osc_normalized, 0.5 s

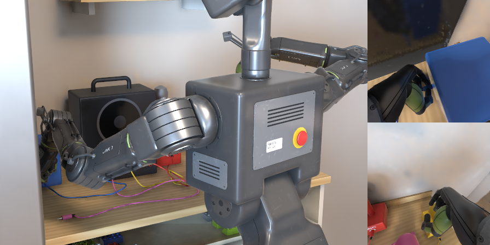R 479 -405 274, 41 15 -90, 56 -82 12, 13, tips 17 27 107, 17 67 108, 6 43 74, -10 40 66, -21 39 59. L 705 179 36, 35 -47 -81, -21 -88 42, 0, tips 15 -36 106, 18 -56 109, 7 -45 62, -10 -43 55, -22 -42 51. Base. Camera -795 908 627, 73 -63 -25, -65 -76 0

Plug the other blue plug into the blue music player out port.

[-0.002, -0.001, 0.001, 0.000, 0.000, 0.000, 0.73, 0.000, 0.000, 0.000, 0.000, 0.000, 0.000, 0.000, 0.000, 0.000, 0.000, 0.000, 0.000, 0.000, 0.000, 0.000, 0.000, 0.000, 0.000, 0.000, 0.000, 0.000, 1.00, -0.030, 0.103, 0.098, -0.032, -0.097, 0.102, 0.000, 0.000, 0.000, 0.000, 0.000, 0.000, 0.000, 0.000, 0.000, -0.002, 0.000, 0.001]
